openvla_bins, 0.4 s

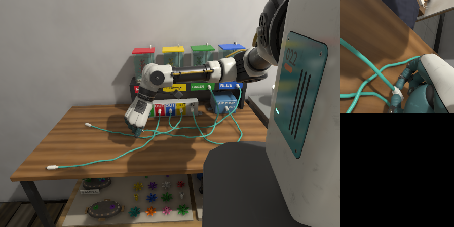R -116 69 775, -21 63 75, -30 68 -67, 2, tips 18 34 106, 19 57 108, 6 45 63, -10 43 56, -22 42 51. Base. Camera 466, -4 -88 -48

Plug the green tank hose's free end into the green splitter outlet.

135 114 154 136 180 146 0 128 128 128 128 128 128 128 128 128 128 128 128 128 128 128 128 128 128
